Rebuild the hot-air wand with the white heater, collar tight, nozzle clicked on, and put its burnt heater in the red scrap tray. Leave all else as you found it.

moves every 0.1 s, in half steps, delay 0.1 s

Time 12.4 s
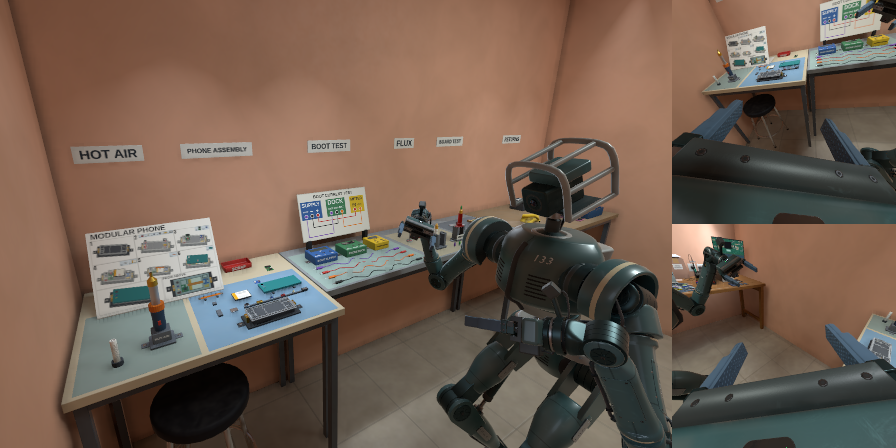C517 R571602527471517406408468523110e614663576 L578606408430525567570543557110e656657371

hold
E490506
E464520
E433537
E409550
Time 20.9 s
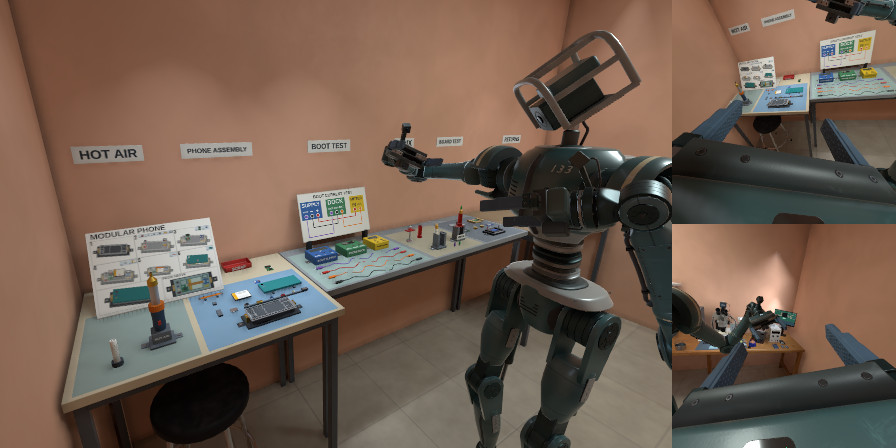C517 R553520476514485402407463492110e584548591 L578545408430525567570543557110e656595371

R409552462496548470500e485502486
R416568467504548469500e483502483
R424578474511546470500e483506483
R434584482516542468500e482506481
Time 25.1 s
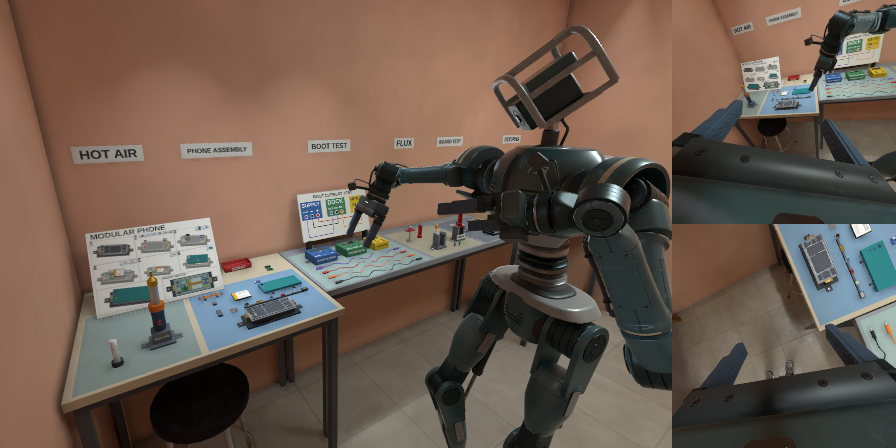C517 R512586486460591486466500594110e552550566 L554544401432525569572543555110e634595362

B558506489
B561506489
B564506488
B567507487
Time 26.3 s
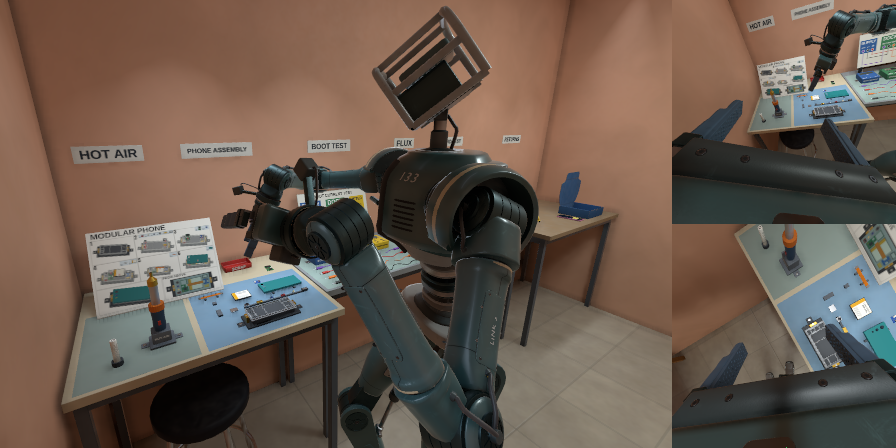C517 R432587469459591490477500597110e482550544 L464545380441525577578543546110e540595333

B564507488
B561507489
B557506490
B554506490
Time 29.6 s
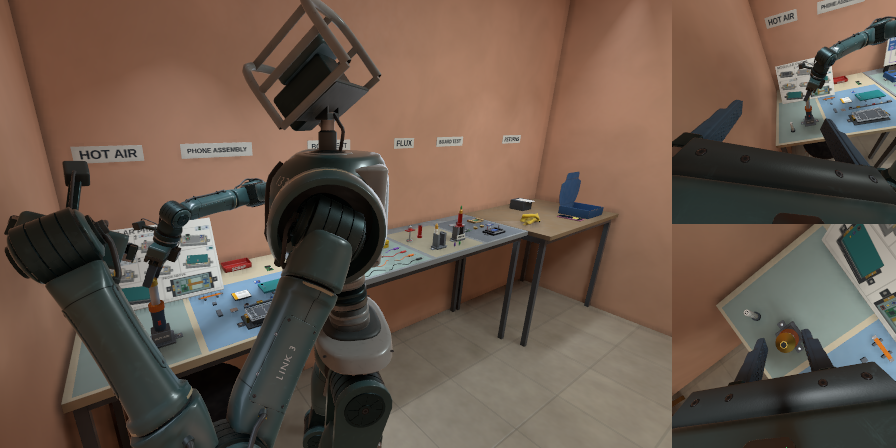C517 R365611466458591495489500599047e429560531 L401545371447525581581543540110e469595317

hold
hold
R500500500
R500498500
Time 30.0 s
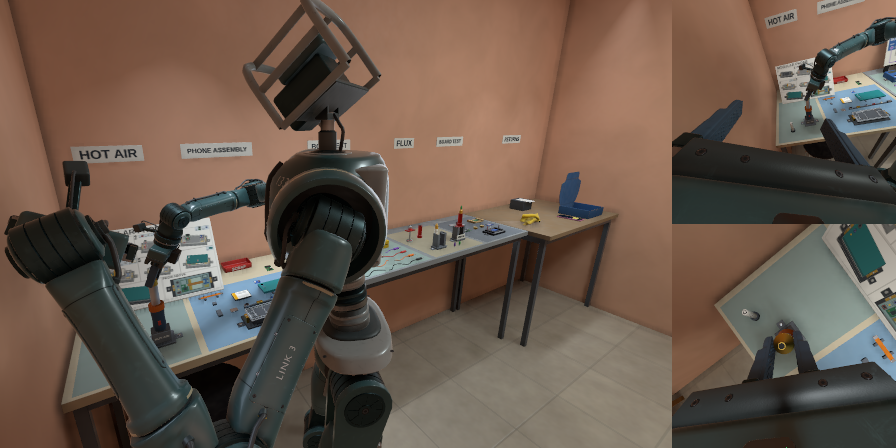C517 R365613466458591495489500599026e429560531 L401545371447525581581543540110e469595317

R500490500
R500480500
R500470500
R498460501
R498454501
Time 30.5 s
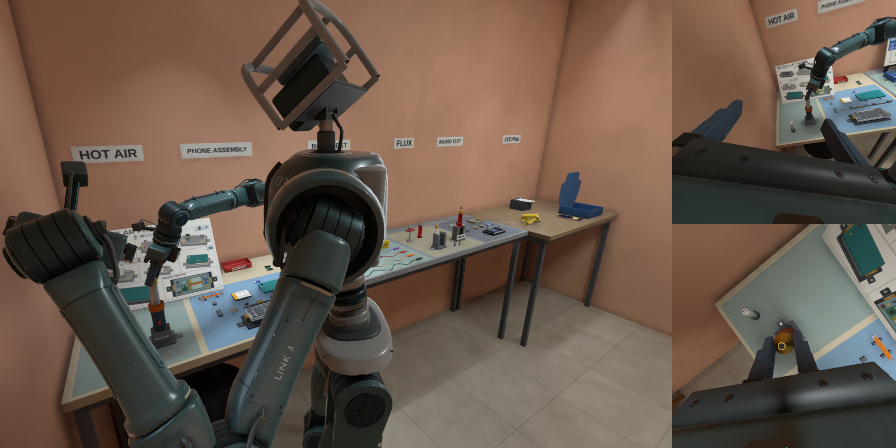C517 R365610466459591495489500599026e429560531 L401545371447525581581543540110e469595317

R503468501
R500486500
hold
hold
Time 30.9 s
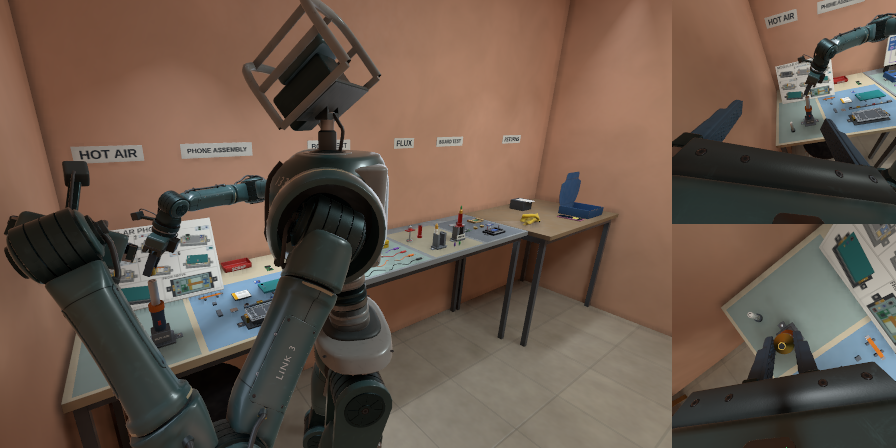C517 R365604466458591495489500599026e428557531 L401545371447525581581543540110e469595317

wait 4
R500502500
hold
hold
hold
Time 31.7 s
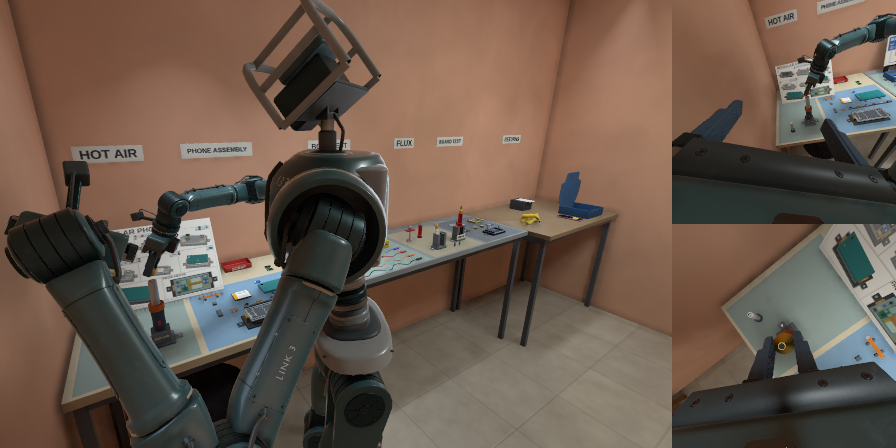C517 R365604466458591495489500599026e428557531 L401545371447525581581543540110e469595317

R496492517
R490488537
R480504561
R476530576
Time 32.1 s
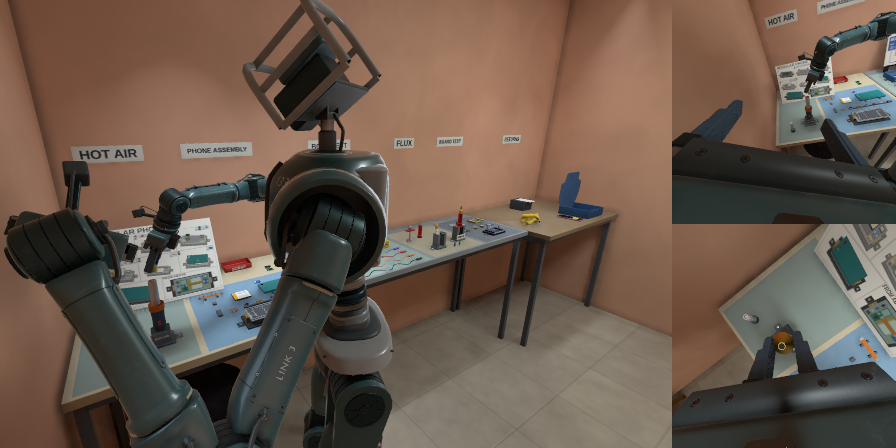C517 R363603472458591495489500599026e430556533 L401545371447524581581543540110e469595317

R476556576
R481576563
R486590548500500500500
R488598538
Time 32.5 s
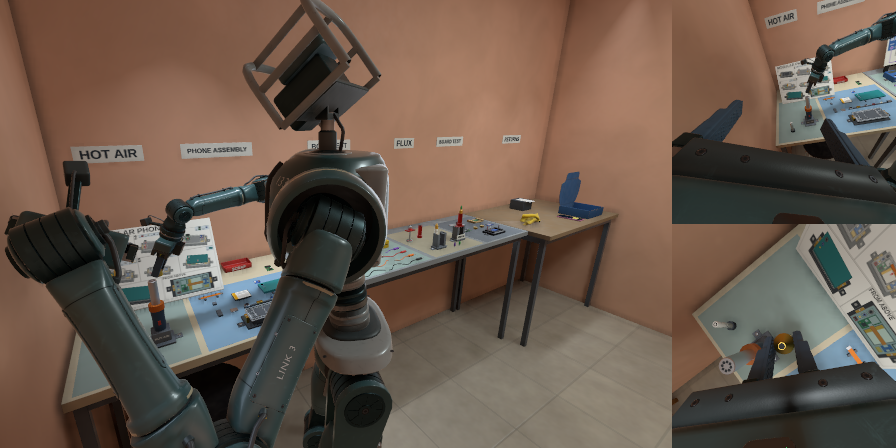C517 R359616487458591495489500599026e436558538 L401545371447525581581543540110e469595317

R492600527
R495602519
R497604512e494532481
R499600507500498500500
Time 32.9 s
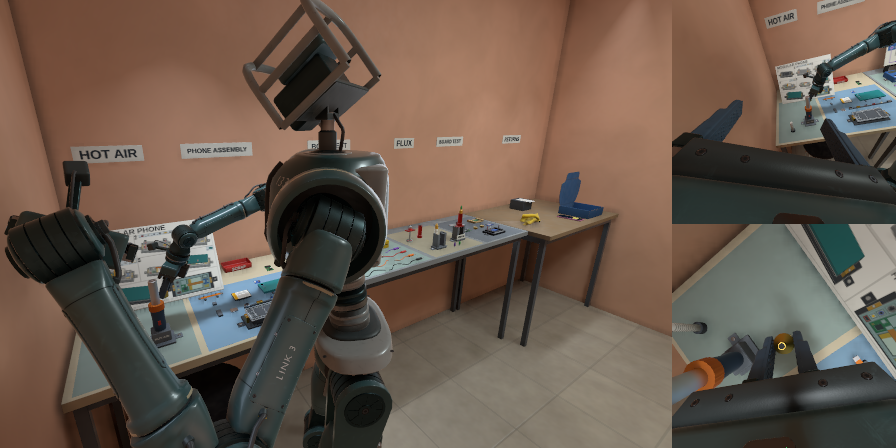C517 R357639493458591495489500599026e438565537 L401545371447525581581543540110e469595317

R500588504
R499574503
R500554500
R500534500
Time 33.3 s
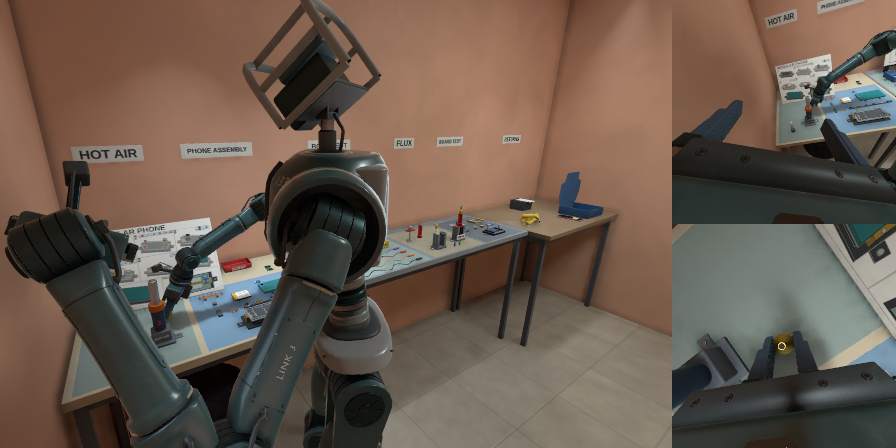C517 R357657494458591495488500599026e436572532 L401545371447525581581543540110e469595317

R500516500
hold
R500504500
hold
R500500500 L500496500
hold
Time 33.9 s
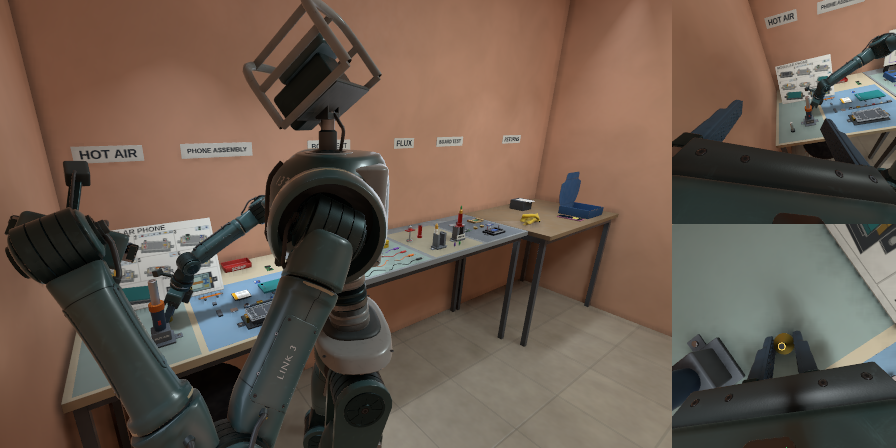C517 R357660494458591495488500599026e435574530 L401545371447524581581543540110e469595318

hold
hold
R500500500500500500510
R500500500500500500508
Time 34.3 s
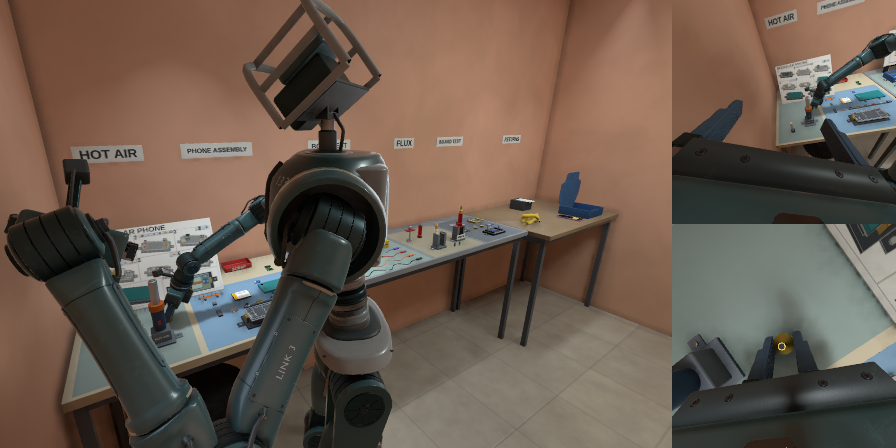C517 R357660494458591495488500599026e435574530 L401544371447525581581543540110e469595317

hold
hold
hold
R500484500
R500464500500500500518
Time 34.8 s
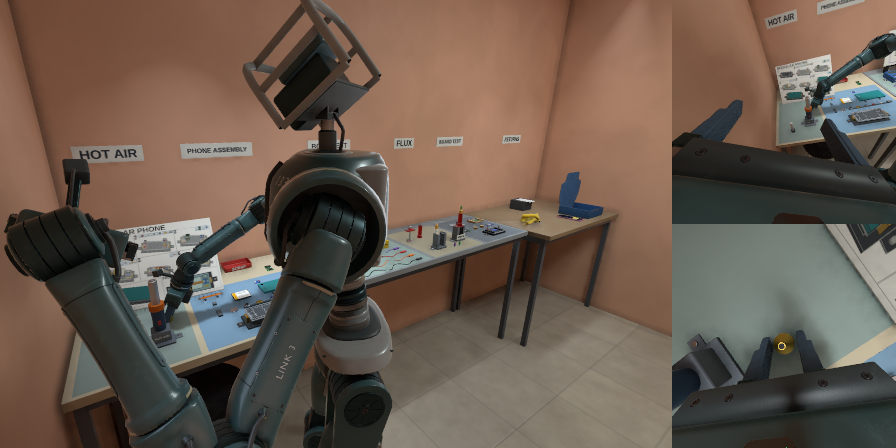C517 R357660494458591495488500599034e435574530 L401544371447525581581543540110e469595317

R502442499500500496500
R503428501501502491500
R503412497502502488500
R506402493502500484500
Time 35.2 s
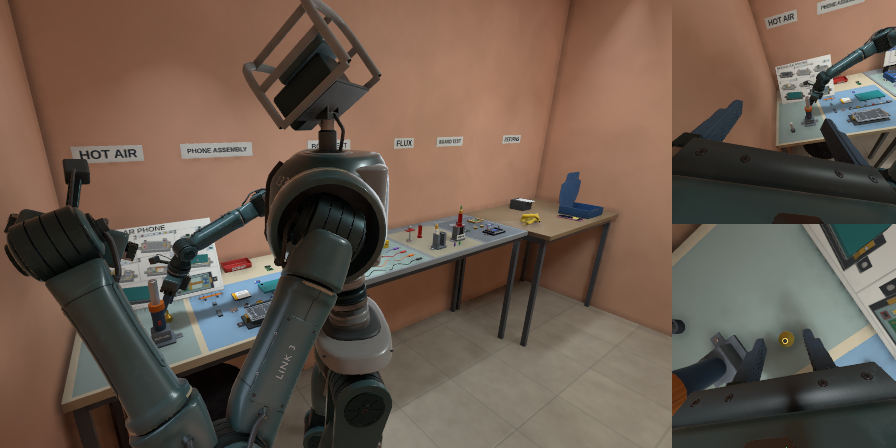C517 R357643493463593496489500599052e436567534 L401544371447525581581543540110e469595317

R506400489503500481500
R507398482503500481500
R510400472503500481500
R512404467503502481500
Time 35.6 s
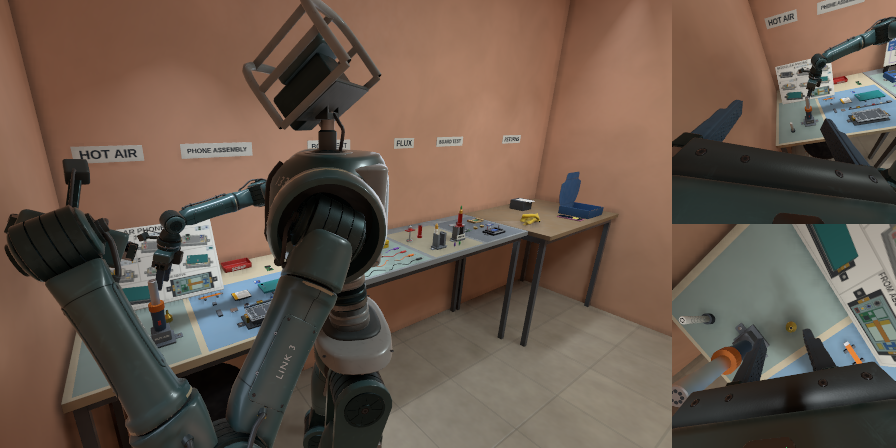C517 R359624490474597497489500599052e433560535 L401544371447525581581543540110e469595317

R512416462501516482500
R512436462496534486500
R511450460493564488500
R513460460488592488500e473488472
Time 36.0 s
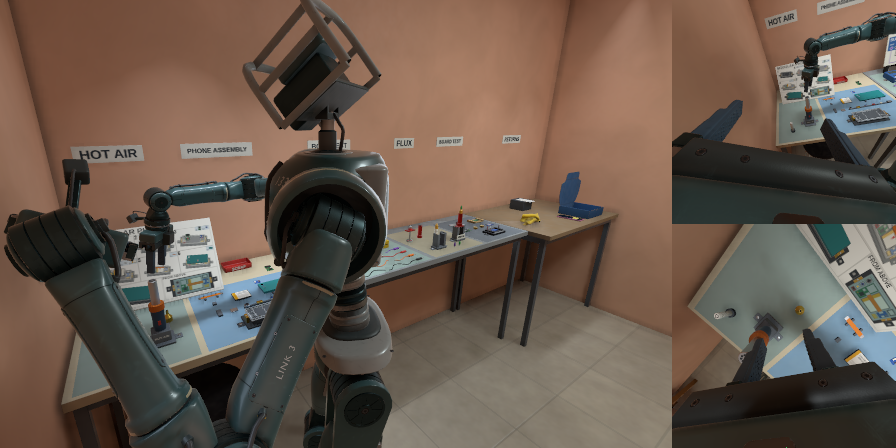C517 R362606480487599499516503599052e426555529 L401544371447525581581543540110e469595317

R512470458489606490500
R512480458490610491500
R512496462492612491500
R509512470494610492500
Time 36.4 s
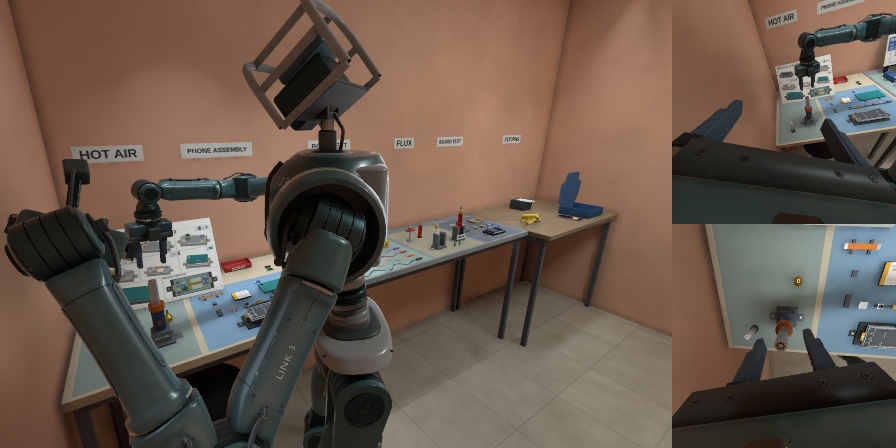C517 R364601472493600499577506564052e422554525 L401544371447525581581543540110e469595317

R507524475495610493500e489514479
R507530480496610495500
R505536487496610495500
R503540492497612497500
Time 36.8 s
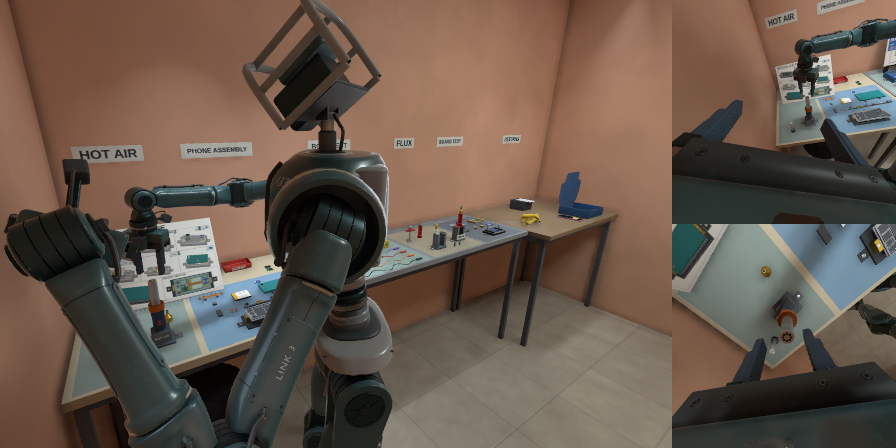C517 R366606467499600500599501486052e419558520 L401544371447525581581543540110e469595317

R500540496497610499500
R499540498498610501500
R499538498498610501500e504520494
R500538500498612501500
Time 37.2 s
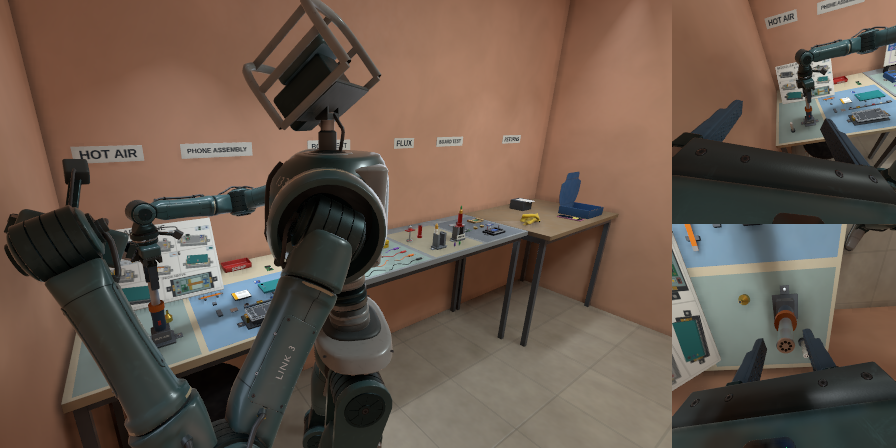C517 R366615466500600500557500418052e420564517 L401544371447525581581543540110e469595317

R500536500498610501500
R500534500498608501500
R500532500500612500500
R501530497498610501500e505520491
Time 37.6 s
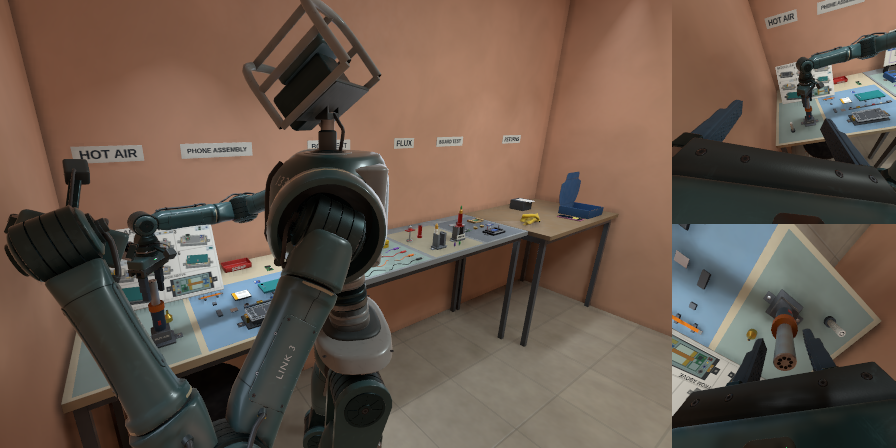C517 R366623467500600500477500403052e422570516 L401544371447525581581543540110e469595317

R501524497498610501500
R500516500498612501500
R500514500498612501500
R500512500498608501500
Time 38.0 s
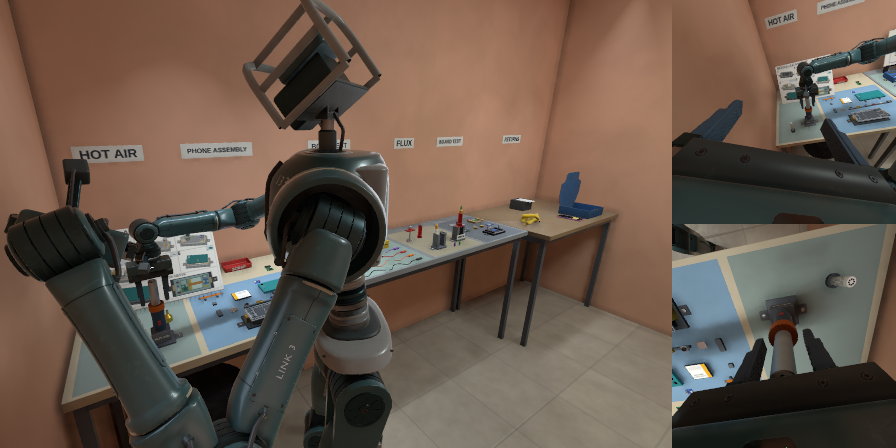C517 R366628466500600500412500453052e423575514 L401544371447525581581543540110e469595317

R500512500498588501500e504514494
R500510500500560500500
R498506501500530500500
R500504500500510500500
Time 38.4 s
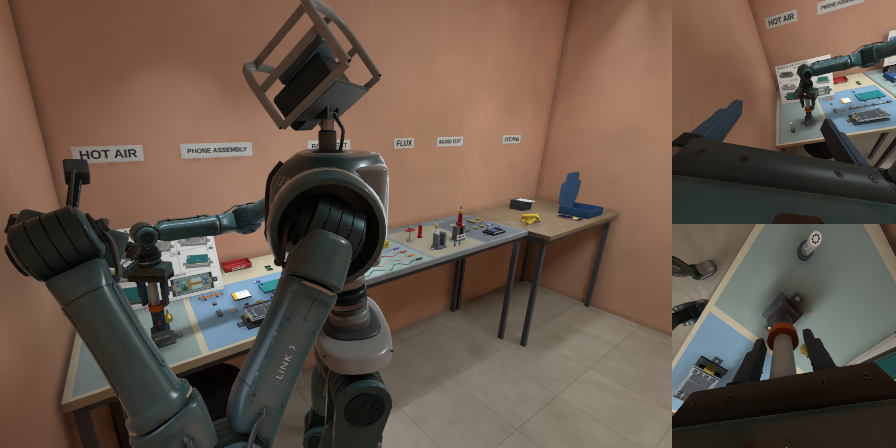C517 R366630466500600500400500508052e424578512 L401544371447525581581543540110e469595317

hold
hold
R500500500500500500481
hold
hold
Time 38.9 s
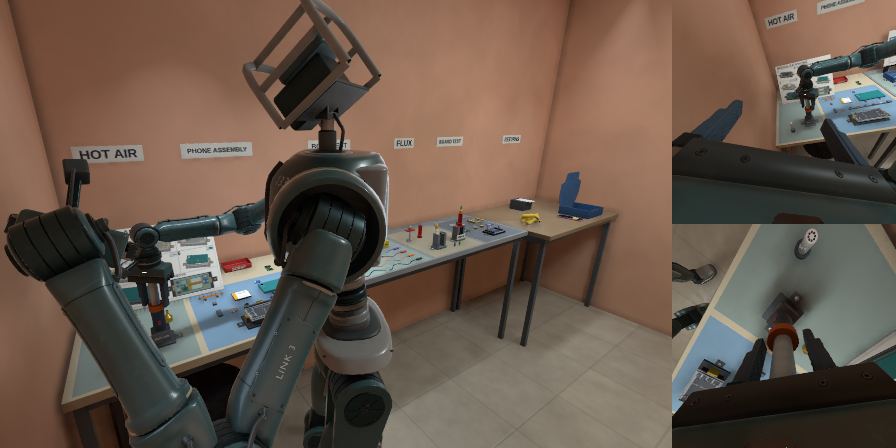C517 R366631467500600500401500510051e425579512 L401544371447525581581543540110e469595317

hold
R497498499500498500500
R497498499500484500500
R497498499500466500500
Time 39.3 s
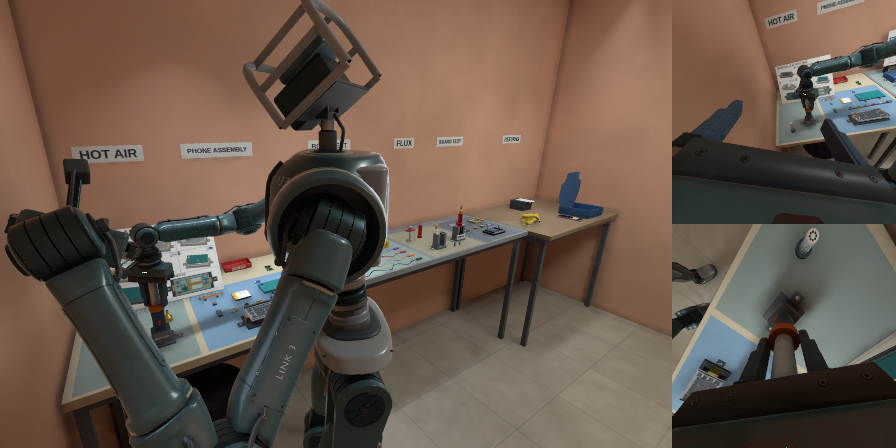C517 R367631466501600500400501510041e425579512 L402544371447525581581543540110e469595317

R497500499500436500490
R497500499500406500500
R498500501500392500500
R498500501502388499500
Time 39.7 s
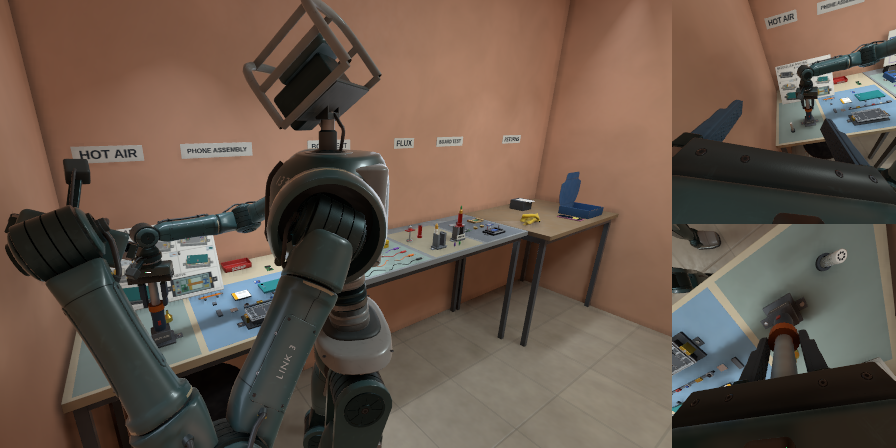C517 R366631466500600500406500465041e424577513 L402544371447525581581543540110e469595317

R498500501502388499500e492478508
R498500501502390499500
R498500501503390501500
R498500501503390501500
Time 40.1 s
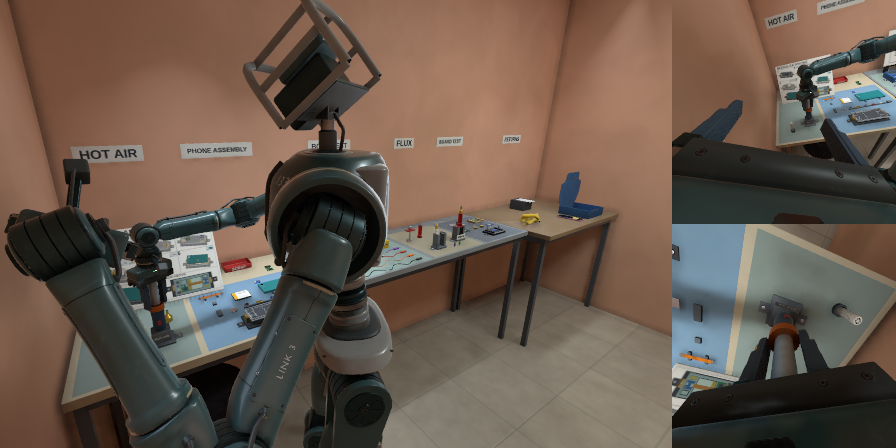C517 R366631466500600499464499407041e423573515 L402544371447525581581543540110e469595317

R499500503504390500500
R499500503504388500500
R499500503504388500500
R499500503504388500500e492482501
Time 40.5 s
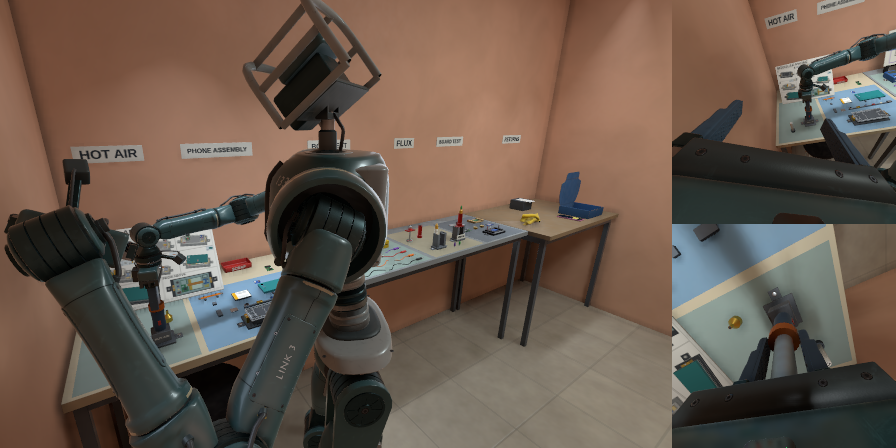C517 R366631466500600498544498410041e422571516 L401544371447525581581543540110e469595317

R499500503505388502500
R499500503505390502500
R499500503503390503500
R499500503503390503500
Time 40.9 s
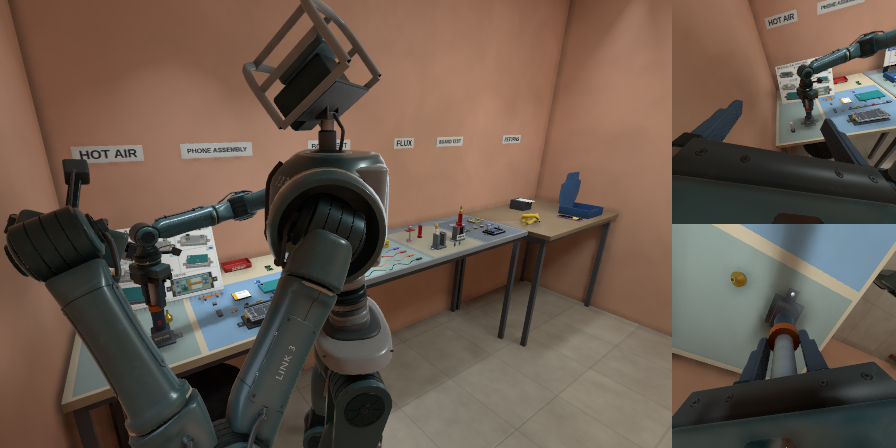C517 R366630466501600499596498473041e421568516 L401544371447524581581543540110e469595317

R499500503503390503500
R497500503502390504500
R497500503501388502500e498484505
R497500503501390502500
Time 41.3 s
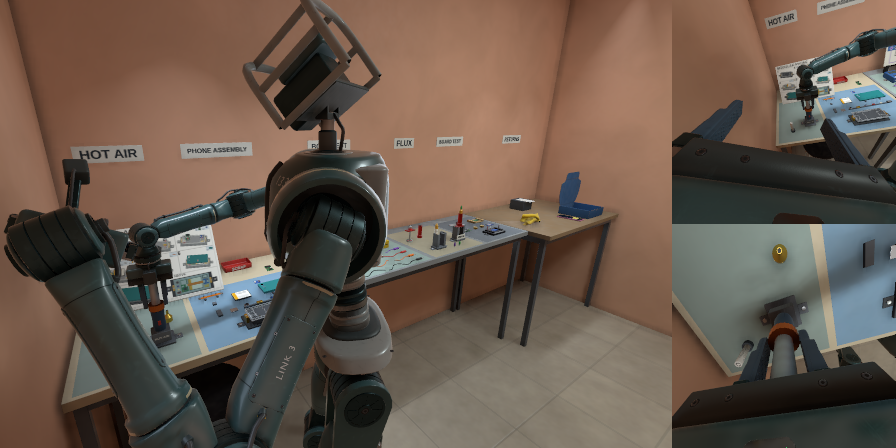C517 R366630466501600500585499553041e420566516 L401544371447524581581543540110e469595317

R497500503501390502500
R497500503501392502500
R497500503501412502500 L498500501
R497502503501440502510
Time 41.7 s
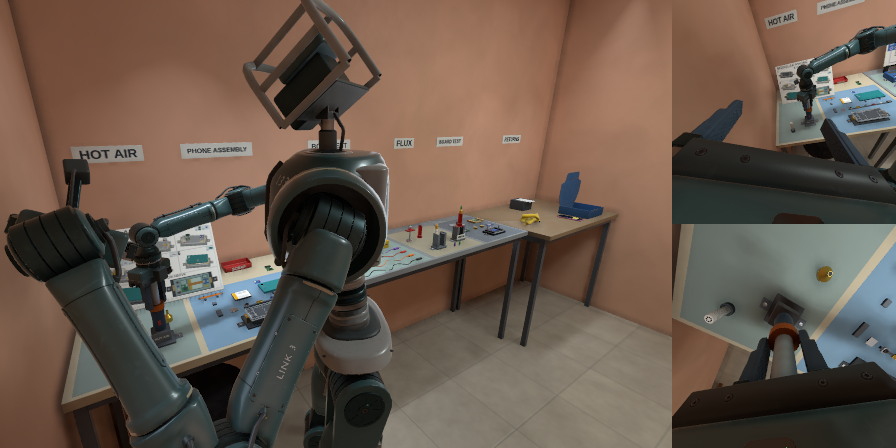C517 R366630466501600500519500598041e419563516 L402544371447524581581543540110e469595317

R497502503501482502507
R497502503501522502500
R500500500498562501500e501500502
R501498497498592501500
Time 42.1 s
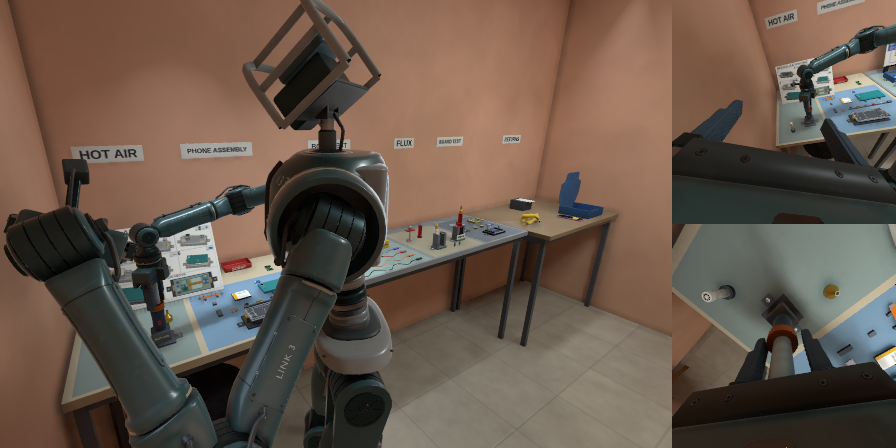C517 R366631467500600500502500600048e419563517 L401544371447525581581543540110e469595317

R501498497498608501500
R501500497500610500500
R500500500500612500500
R500500500498610501500e502506499
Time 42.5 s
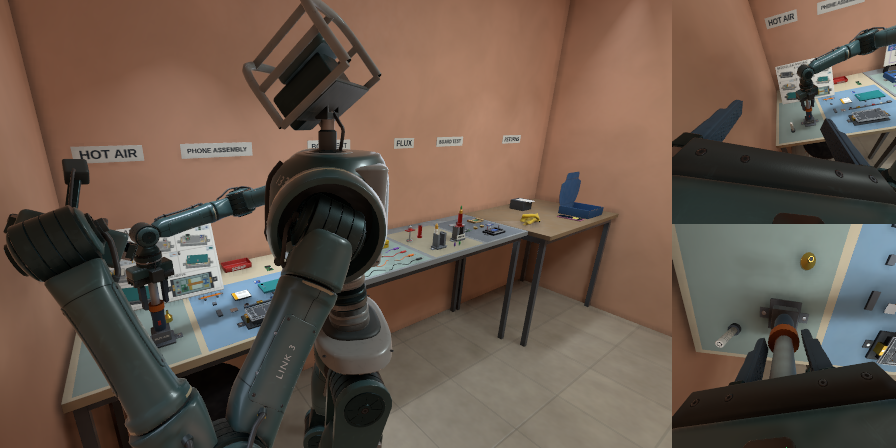C517 R366630466500600500576500564048e420566516 L401544371447525581581543540110e469595317

R500500500498612501500
R500500500500612500500
R500502500500610500500
R500500500498610501500e502508499
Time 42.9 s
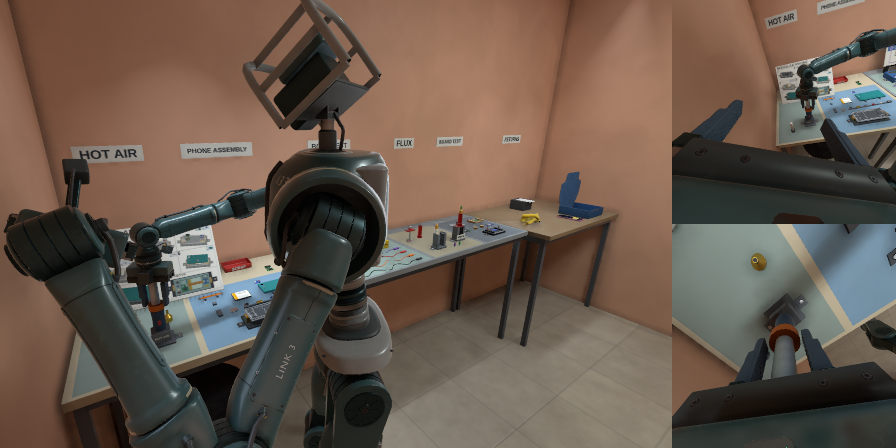C517 R366630466500600500599500486048e421568516 L401544371447525581581543540110e469595317

R500500500498612501500
R500500500498612501500
R499500498500610500500
R499500498500610500500
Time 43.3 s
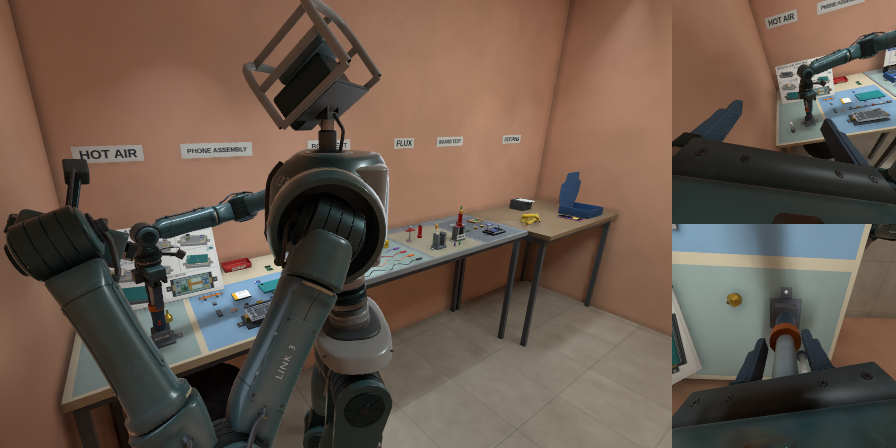C517 R366630467500600500564500424048e421569516 L401544371447525581581543540110e469595317

R500500500498610501500e504508498
R501500502498610501500
R500500500498612501500
R499500498498610501500
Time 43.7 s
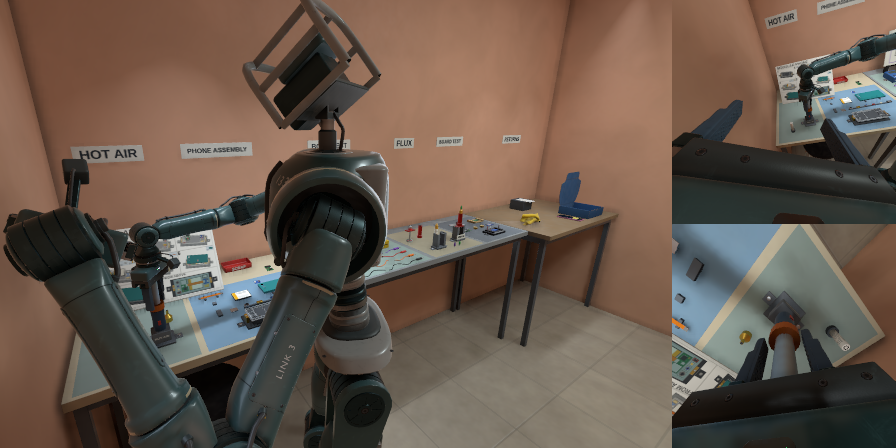C517 R366630467500600500486500401048e422572515 L401544371447525581581543540110e469594317

R500500500498610501500
R500500500498610501500e503510497
R500500500500610500500
R500498500498608501500
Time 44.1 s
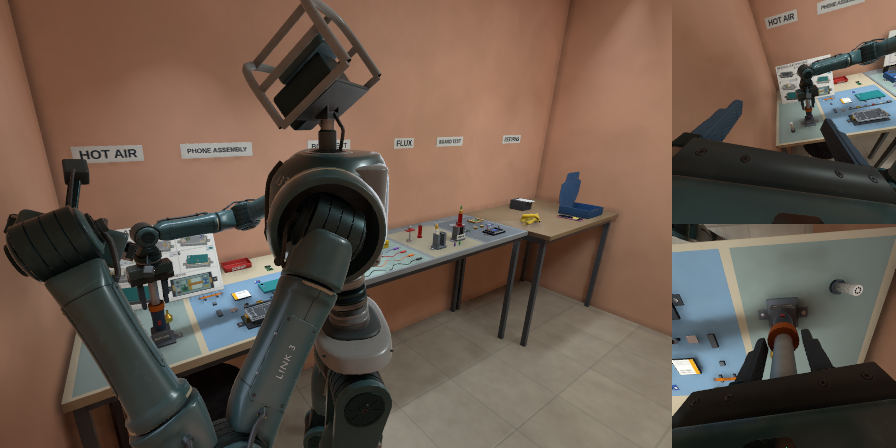C517 R366631466500600500417500444048e423576514 L401544371447525581581543540110e469595317

R500500500498588501500
R500500500500560500500
R499500498500532500500
hold
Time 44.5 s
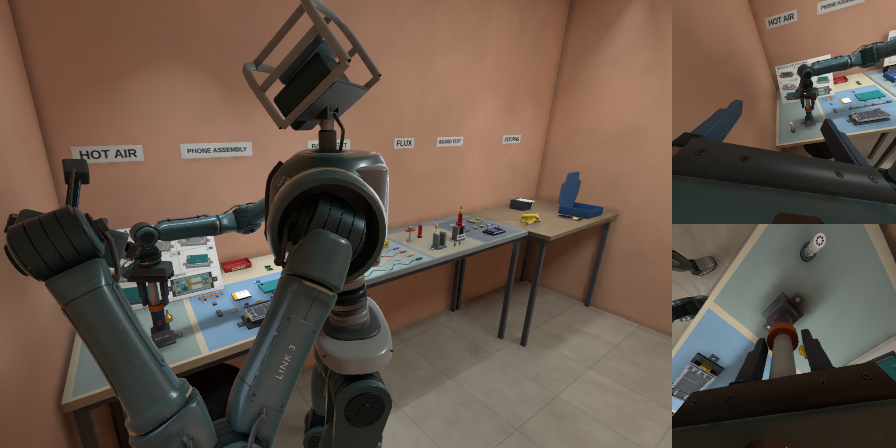C517 R366630466500600500400500508048e425579512 L401544371447525581581543540110e469595317

R500500500500502500500
hold
R500500500500498500485
R500500500500484500500
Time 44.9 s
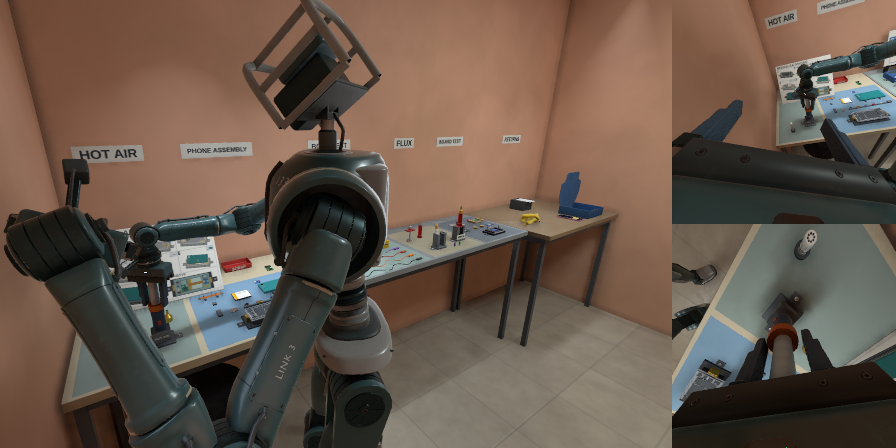C517 R366630466500600500400500510046e425579512 L401544371447525581581543540110e469595317

R500500500500466500500
R496500502501436502500e495484509
R496500502501406502500
R496500502503392501500
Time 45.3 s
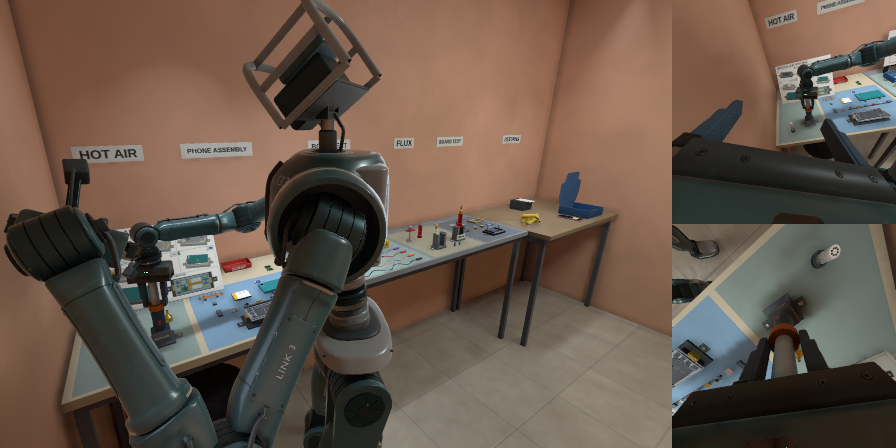C517 R367630466500600500403500474041e424577513 L401544371447525581581543540110e469595317

R497500503503390501500
R497500503502388499500
R496500502502388499500
R496500502503388501500
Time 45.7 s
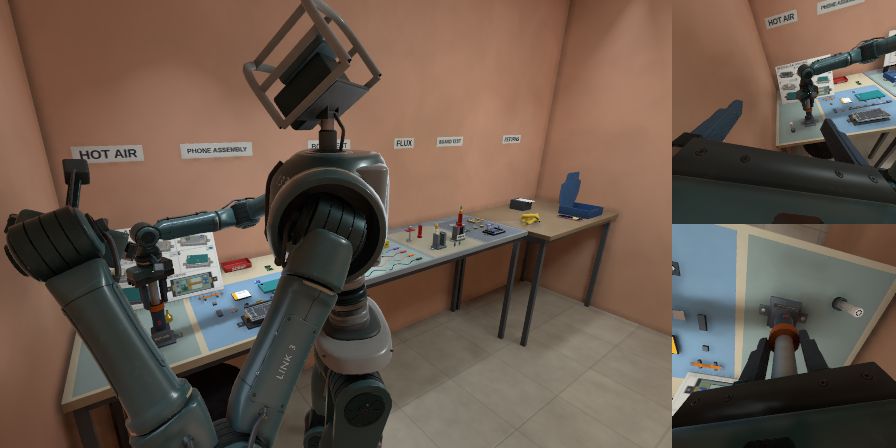C517 R367630466500600499453499411041e423574514 L401544371447524581581543540110e469595317

R496500502503388501500e492480506
R496500502504388500500
R496500502504386500500
R496502502503388501500
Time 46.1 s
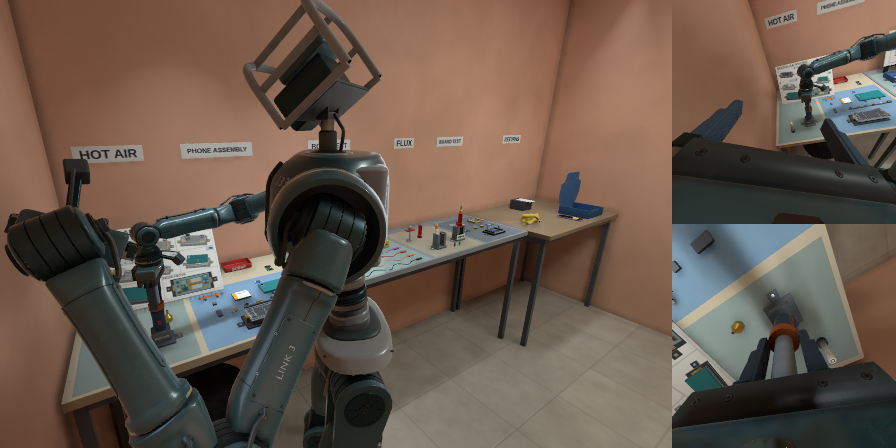C517 R367630466501600499534499406041e422571516 L401544371447524581581543540110e469595317

R496502502503388503500
R496502502503388503500
R498502501503388503500
R498502501503388503500e494482502
